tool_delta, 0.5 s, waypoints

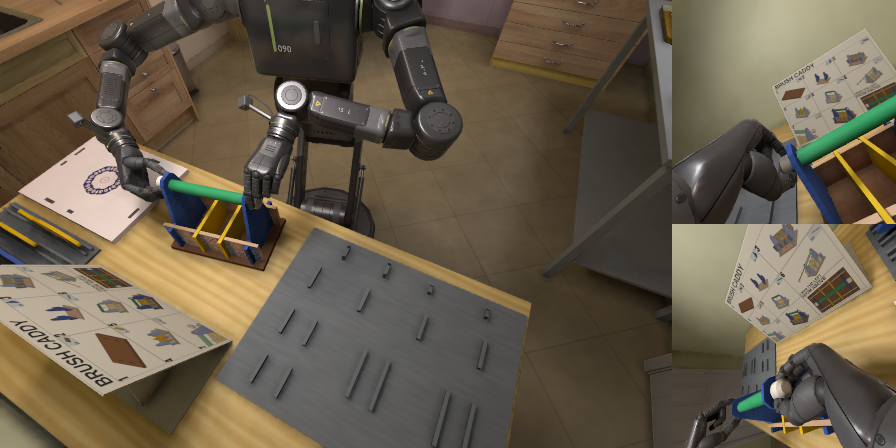R -410 541 494, 96 -1 -29, -25 52 -82, 20, tips 10 27 124, 22 62 125, 4 63 126, -12 57 122, -28 59 109. L -182 535 436, -25 90 -36, 24 42 88, 13, tips 15 -27 124, 15 -65 125, 7 -44 64, -9 -41 57, -21 -40 52. Base. Camera 720, -1 82 57, 100 1 0

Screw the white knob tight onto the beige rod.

R499500500500501510485t512535485i498482493m501487494r500501500l500501500 L500500500500500500487t505463483i507535483m500499498r499499499l500499499 B500500500
